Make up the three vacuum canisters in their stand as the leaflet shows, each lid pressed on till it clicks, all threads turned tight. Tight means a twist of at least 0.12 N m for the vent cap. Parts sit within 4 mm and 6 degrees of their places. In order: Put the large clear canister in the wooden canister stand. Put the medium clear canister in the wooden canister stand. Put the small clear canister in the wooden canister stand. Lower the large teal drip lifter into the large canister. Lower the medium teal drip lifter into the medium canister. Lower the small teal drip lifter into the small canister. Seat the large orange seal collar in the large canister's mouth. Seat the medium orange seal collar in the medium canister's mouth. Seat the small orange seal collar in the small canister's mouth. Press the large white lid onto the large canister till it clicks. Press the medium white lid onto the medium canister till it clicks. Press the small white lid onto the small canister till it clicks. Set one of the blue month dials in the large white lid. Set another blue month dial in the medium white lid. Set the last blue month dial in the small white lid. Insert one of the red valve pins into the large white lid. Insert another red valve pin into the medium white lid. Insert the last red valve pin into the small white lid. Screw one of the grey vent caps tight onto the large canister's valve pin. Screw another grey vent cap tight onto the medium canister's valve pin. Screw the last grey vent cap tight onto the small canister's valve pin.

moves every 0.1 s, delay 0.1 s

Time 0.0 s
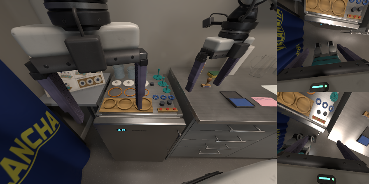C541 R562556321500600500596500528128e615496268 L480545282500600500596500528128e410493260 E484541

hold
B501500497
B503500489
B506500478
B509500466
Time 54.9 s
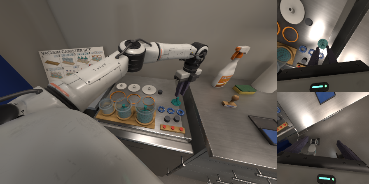C542 R607559240500600500569500427128e597487166 L561600352500600500593500536030e491528325 E540542

L500507501
L500514501
L500518501
L500517500
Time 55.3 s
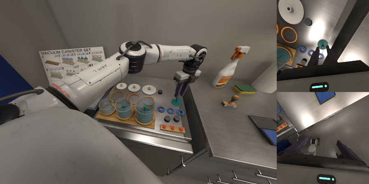C542 R607559240500600500569500427128e597487166 L561603352500600500593500536030e492530325 E540542

L500510500
L500504500
hold
hold
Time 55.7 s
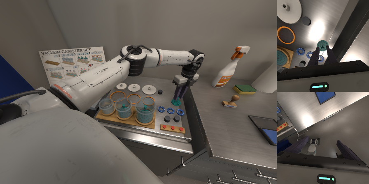C542 R607559240500600500569500427128e597487166 L561608352500600500593500536030e492532325 E540542

L500500500500500500478
hold
hold
hold
hold
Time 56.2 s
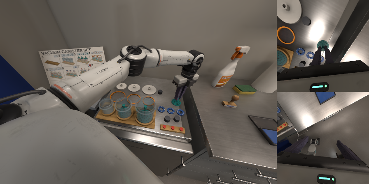C542 R607559240500600500569500427128e597487166 L561608352500600500593500536014e492532325 E540542

hold
L500498500
L499488500
L497476500
L492464499
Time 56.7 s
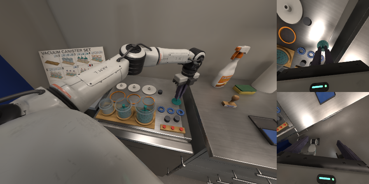C542 R607559240500600500569500427128e597487166 L561604352500600500593500536014e491531325 E540542

L485457498e483472507
L477457496
L469462495
L462468494
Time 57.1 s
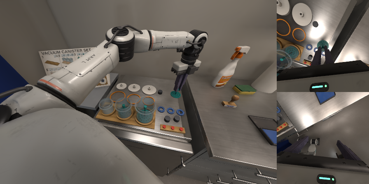C542 R607560240500600500569500427128e597487166 L553586351501600501593499536014e483520328 E540542

L457473493
L454478492
L453482492
L451486493
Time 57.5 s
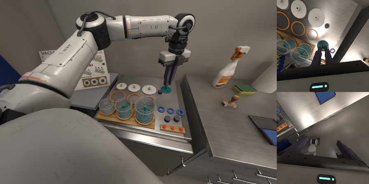C542 R607559240500600500569500427128e597487166 L534575348501600501593499536014e462512333 E540542

L450489493
L450491492
L450493492e453502496
L449496492e454504493
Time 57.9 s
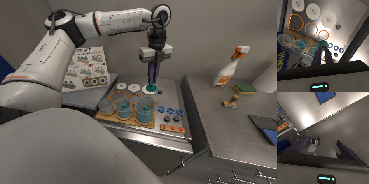C542 R607559240500600500569500427128e597487166 L512570344501600501593499536014e440512334 E540542

L449499492e454509491
L449501492
L449503492
L449505492
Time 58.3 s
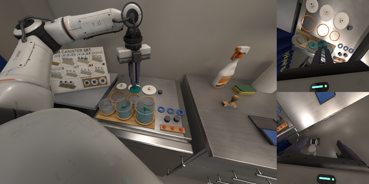C542 R607560240500600500569500427128e597487166 L490570341501600501593499536014e419516330 E540542

L450507492
L450509493
L451513493
L453518493
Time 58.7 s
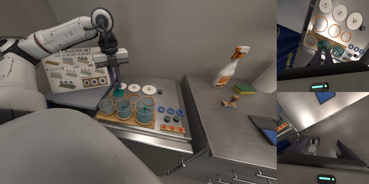C542 R607560240500600500569500427128e597487166 L468573337501600500593499536014e400527322 E540542

L457522493
L469523495
L482522497
L492513499
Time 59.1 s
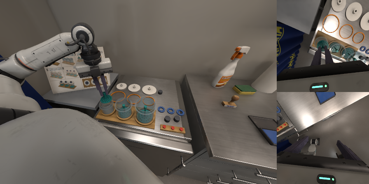C542 R607560240500600500569500427128e597487166 L452583335501600500593499536014e387539309 E540542

L497504500
hold
hold
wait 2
L500502500
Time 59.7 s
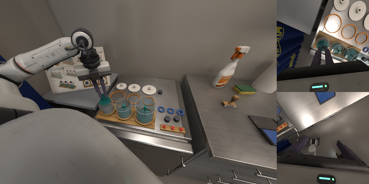C542 R607560240500600500569500427128e597487166 L450585335500600500593500536014e385541307 E540542

L500504500
L500506500
L500508500
L500508500e499505498
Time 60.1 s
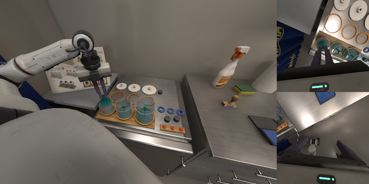C542 R607560240500600500569500427128e597487166 L450587335500600500593500536014e384541306 E540542

L500508500
L500508500
L500509500
L500515500
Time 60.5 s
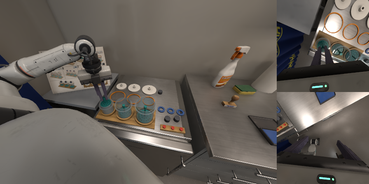C542 R607560240500600500569500427128e597487166 L450591335500600500593500536014e384542305 E540542

L500521500
L500523500
L500523500
L500520500
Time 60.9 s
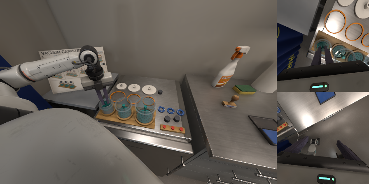C542 R607559240500600500569500427128e597487166 L450600335500600500593500536014e383543304 E540542

L500515500
L500508500
L500502500
hold
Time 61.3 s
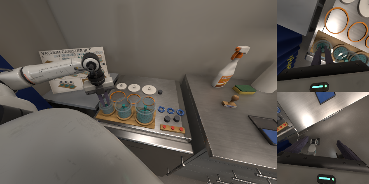C542 R607560240500600500569500427128e597487166 L450605335500600500593500536014e382543303 E540542

hold
L500500500
hold
hold
hold
L500500500500500500512
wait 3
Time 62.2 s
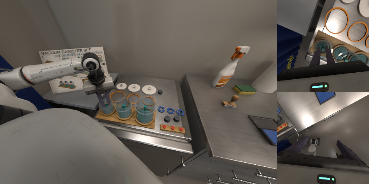C542 R607560240500600500569500427128e597487166 L450605335500600500593500536026e382543303 E540542

L500497500
L500489500
L501479502
L502470505
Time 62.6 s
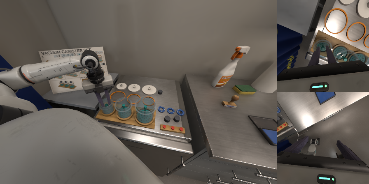C542 R607559240500600500569500427128e597487166 L450601335500600500593500536026e382543303 E540542

L503468513500500500540
L507475527500500500540
L511485538500500501540
L513497544500500501540
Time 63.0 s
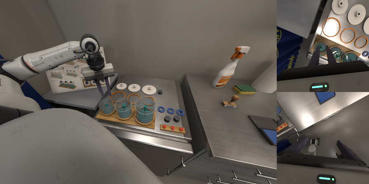C542 R607560240500600500569500427128e597487166 L454589346500600500593500536026e389537312 E540542

L513509543500500500540
L511521539500500500540
L508531532501500500540
L505539523502500500540
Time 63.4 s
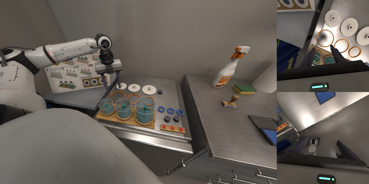C542 R607560240500600500569500427128e597487166 L458595361500600499593501536074e396533319 E540542

L503540514502500500540
L502533506501500500521e505501503
L500523502e501499500
L500510501501500499500
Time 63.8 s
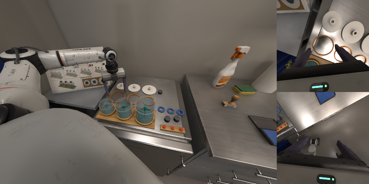C542 R607560240500600500569500427128e597487166 L460610366499600499593501536108e400533322 E540542

hold
L500500500
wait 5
L499501500
hold
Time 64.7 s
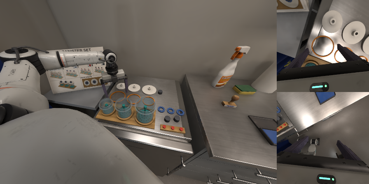C542 R607559240500600500569500427128e597487166 L460612367500600500593500536127e400533322 E540542

hold
hold
L500505500
L500510500
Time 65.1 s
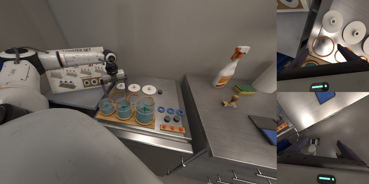C542 R607559240500600500569500427128e597487166 L459613367500600500593500536127e400533322 E540542

L500512500
L501511500
L500508499
L500504500
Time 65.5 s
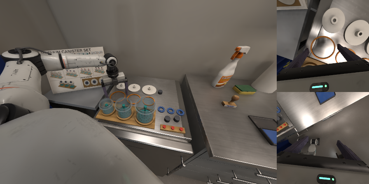C542 R607559240500600500569500427128e597487166 L459617366500600500593500536127e400534323 E540542

hold
hold
L500500500500500500477
hold
hold
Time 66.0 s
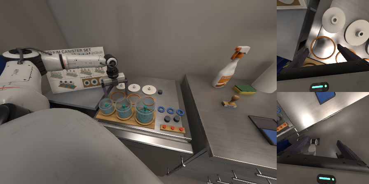C542 R607559240500600500569500427128e597487166 L459618367500600500593500536127e400534323 E540542

hold
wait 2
L500498500500500500494
L500489499
L501478499
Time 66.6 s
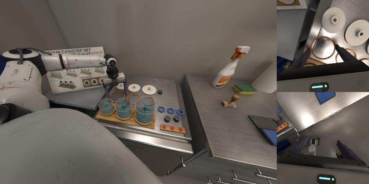C542 R607559240500600500569500427128e597487166 L459617366500600500593500536109e400534323 E540542

L503465497
L506457494
L512456489
L518458484
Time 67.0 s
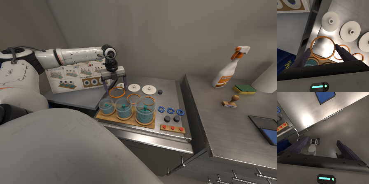C542 R607559240500600500569500427128e597487166 L461603365500600501593500536109e399533322 E540542

L523464479
L528470474e513486508
L532476471e516483509
L534482469
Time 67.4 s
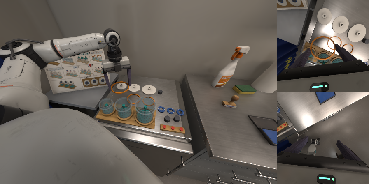C542 R607560240500600500569500427128e597487166 L471587356500600501593500536109e403528324 E540542

L535488468
L536492467
L536495467
L536498467
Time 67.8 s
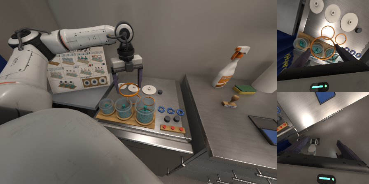C542 R607560240500600500569500427128e597487166 L486580342499600501593500536109e413522329 E540542

L536502467e533486509
L534506469e532486507
L525510477
L516513485
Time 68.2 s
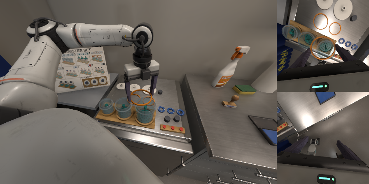C542 R607560240500600500569500427128e597487166 L502581327499600501593501536109e427515333 E540542

L507509493
L502503498
hold
hold
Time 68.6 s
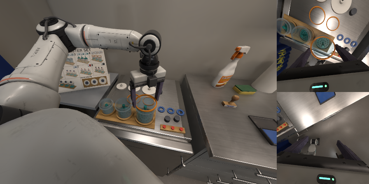C542 R607559240500600500569500427128e597487166 L506585323500600500593500536109e432515334 E540542

L500502501
L500503501
L500505501
L500507501
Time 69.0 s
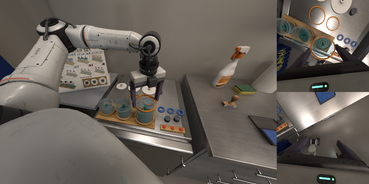C542 R607559240500600500569500427128e597487166 L506586323500600500593500536109e432516334 E540542

L500508500
L500507500
L500507500
L500507500
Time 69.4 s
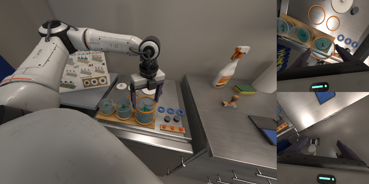C542 R607559240500600500569500427128e597487166 L506589323500600500593500536109e432517335 E540542

hold
L500501500
hold
hold
L500501500500500500511
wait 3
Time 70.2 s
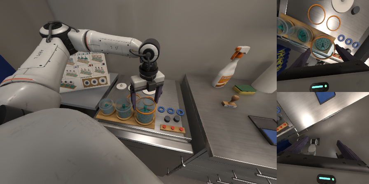C542 R607560240500600500569500427128e597487166 L506590323500600500593500536109e432518335 E540542

hold
hold
L501494500
L500483500
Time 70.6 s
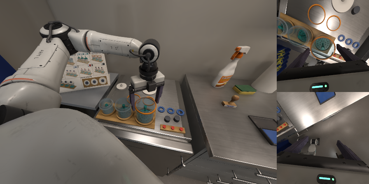C542 R607559240500600500569500427128e597487166 L506590323500600500593500536120e432518335 E540542

L497474507500498500493
L491471519500496500500
L485476531500494500500e484494494
L481487540500494500500e483500495
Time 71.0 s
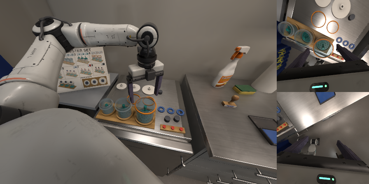C542 R607560240500600500569500427128e597487166 L503579329500600500592500540118e429516334 E540542

L480497544500494501500
L479504545500494501500
L479511543501494500500
L481520539501493500500
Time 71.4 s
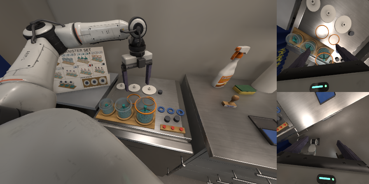C542 R607560240500600500569500427128e597487166 L495578348500600499588500548113e422518332 E540542

L486532531501493500500
L491541520501494500500
L496547510501495500500e500511502
L498548504501496500500
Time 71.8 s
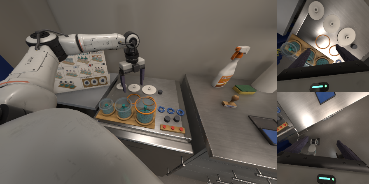C542 R607560240500600500569500427128e597487165 L489594360500600499582500557113e419524332 E540542

L500543501
L500533499500499500500
L500520499
L500508500
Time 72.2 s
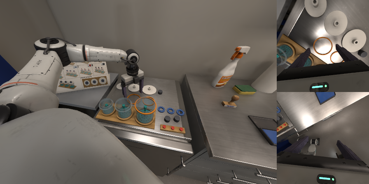C542 R607560240500600500569500427128e597487166 L489611360500600499581501559113e420528333 E540542

hold
L501500500
hold
L500503500
L500507500
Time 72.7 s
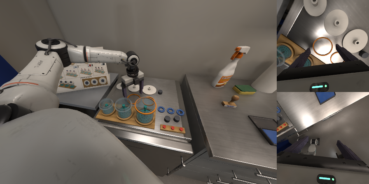C542 R607560240500600500569500427128e597487166 L489612361500600500581500559113e421529334 E540542

L500511500
L500512500
L500509500
L500505500
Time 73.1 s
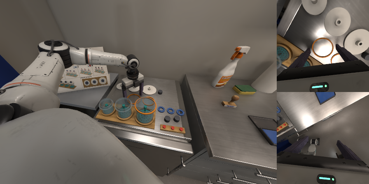C542 R607560240500600500569500427128e597487166 L489617361500600500581500559113e421530334 E540542

L500502500
L500501500
L500500500500500500477
hold
hold
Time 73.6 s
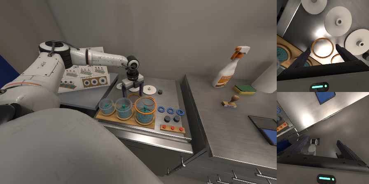C542 R607560240500600500569500427128e597487166 L489618360500600500581500559113e421531334 E540542

hold
hold
hold
L500498500500500500492
L500490500
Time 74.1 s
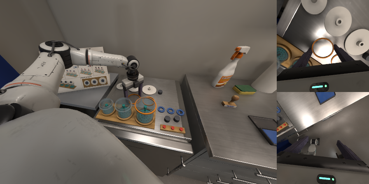C542 R607560240500600500569500427128e597487166 L489617361500600500581500559097e421531334 E540542

L500479500
L500466499
L500457499e497484497
L500453499
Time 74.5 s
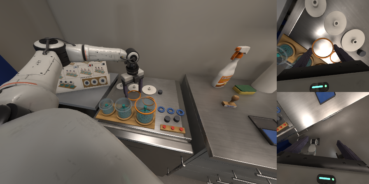C542 R607560240500600500569500427128e597487166 L489606360500600500581500559097e420529333 E540542

L499453496
L493461484
L488472470
L484486461
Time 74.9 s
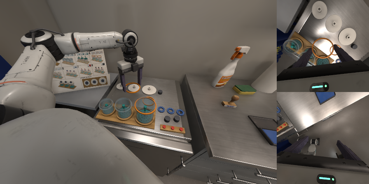C542 R607560240500600500569500427128e597487166 L487587355500600500581500559097e417523331 E540542

L482496456
L482503455
L484506458
L488511468
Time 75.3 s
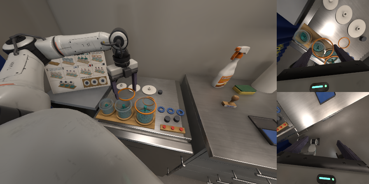C542 R607560240500600500569500427128e597487166 L479586337500600501581499559097e406526326 E540542

L492514480
L496511491
hold
hold
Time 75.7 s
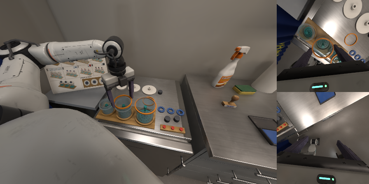C542 R607560240500600500569500427128e597487166 L476590329500600500581500559097e402529323 E540542

hold
L500502500
L500503500
L500505500
L500507500
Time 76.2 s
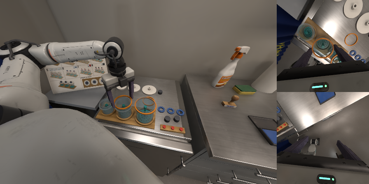C542 R607560240500600500569500427128e597487166 L476591329500600500581500559097e402529323 E540542

L500508500
L500507500
L500507500
L500507500
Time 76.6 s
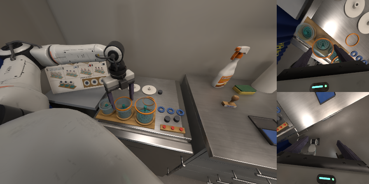C542 R607560240500600500569500427128e597487166 L476594329500600500581500559097e402530323 E540542

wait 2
L500501501500500500510
L500501501500500500509
hold
L500501500
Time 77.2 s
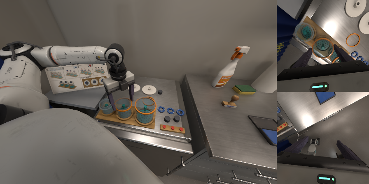C542 R607560240500600500569500427128e597487166 L476596329500600500581500559097e402530324 E540542

hold
hold
L500498500
L501488500
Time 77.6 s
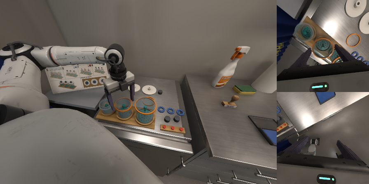C542 R607560240500600500569500427128e597487166 L476596329500600500581500559106e402530323 E540542

L503478502500500500493e503489501
L515473510e514482508
L527474518
L536482524
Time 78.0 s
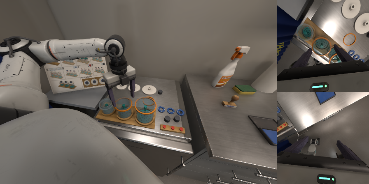C542 R607560240500600500569500427128e597487166 L479587331500600500581500559099e405526325 E540542

L541491528
L543497529
L543500529
L543504529
